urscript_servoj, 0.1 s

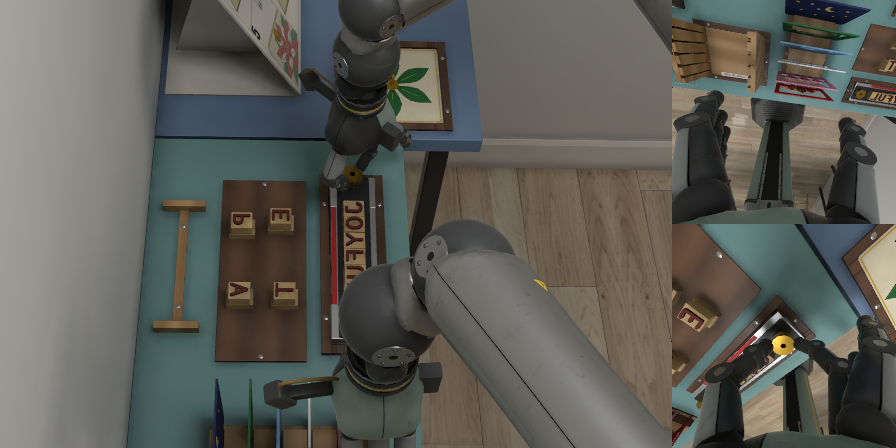R joints 113 75 -125 105 -77 1 -108, 442 -474 50, 0 -2 -100, -69 -72 1, 22, tips 0 -22 145, 23 85 142, 0 18 146, -23 85 142. L joints 131 4 -114 96 -65 39 -88, 485 -28 250, 0 0 -100, 0 -100 0, 126, tips 0 76 145, 23 -74 147, 0 -74 147, -23 -74 147. Torso joints 709. Base. Camera 597 361 1214, -9 -54 -84, -99 9 5
servoj([1.9809, 1.3150, -2.1863, 1.8359, -1.3382, 0.0233, -1.8846]) # right
rq_move(211) # right
set_thumb([0.000, -0.022, 0.145]) # right
set_index([0.023, 0.085, 0.142]) # right
set_middle([0.000, 0.018, 0.146]) # right
set_ring([-0.023, 0.085, 0.142]) # right
servoj([2.2883, 0.0728, -1.9896, 1.6736, -1.1363, 0.6752, -1.5438]) # left
rq_move(0) # left
set_thumb([0.000, 0.076, 0.145]) # left
set_index([0.023, -0.074, 0.147]) # left
set_middle([0.000, -0.074, 0.147]) # left
set_ring([-0.023, -0.074, 0.147]) # left
set_torso([0.709])
set_base([0.000, 0.000, 0.0000])

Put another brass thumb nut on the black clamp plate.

servoj([1.9717, 1.3162, -2.1881, 1.8452, -1.3289, 0.0184, -1.8941]) # right
rq_move(242) # right
set_thumb([0.000, -0.013, 0.142]) # right
set_index([0.023, 0.080, 0.144]) # right
set_middle([0.000, 0.007, 0.142]) # right
set_ring([-0.023, 0.081, 0.144]) # right
servoj([2.2887, 0.0736, -1.9886, 1.6756, -1.1363, 0.6742, -1.5424]) # left
set_base([0.000, 0.000, -0.0001])
